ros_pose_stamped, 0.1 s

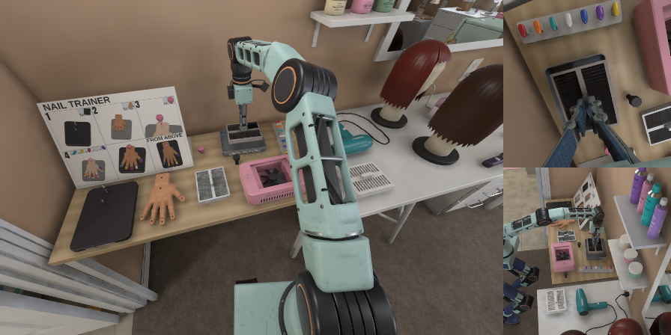R 670 131 103, -2 0 -100, -99 -14 2, 7. Base. Camera -1 131 599, 66 -3 -75, -5 -100 0
pose: {position: {x: 0.6705, y: 0.1312, z: 0.1026}, orientation: {x: 0.755, y: -0.656, z: -0.007, w: 0.005}}
gripper: {position: 0.0068}
base: {forward: 0.0000, left: 0.0000, turn_left: 0.000}

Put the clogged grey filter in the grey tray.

pose: {position: {x: 0.6859, y: 0.1384, z: 0.0816}, orientation: {x: 0.752, y: -0.659, z: -0.004, w: 0.002}}
gripper: {position: 0.0003}
base: {forward: -0.0001, left: 0.0000, turn_left: 0.000}
